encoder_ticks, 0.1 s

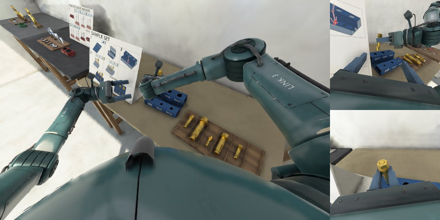R joints 89 8 -118 83 24 -83 118, 629 -62 143, 88 -30 -38, -32 -95 0, 18. L joints 38 22 -24 60 -62 74 -89, 572 106 130, 15 -99 -6, -99 -15 0, 98. Torso joints 402. Base. Head -9 52. Camera 104 -11 523, 61 -9 -78, -15 -99 0
3061,2133,704,2995,2320,1102,3388,18,2476,2303,1774,2725,1345,2887,1036,98,402,0,0,2048,1951,2634

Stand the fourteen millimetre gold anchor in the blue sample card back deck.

3042,2127,695,2972,2299,1114,3393,12,2475,2304,1774,2726,1345,2887,1036,98,402,0,0,2048,1953,2633
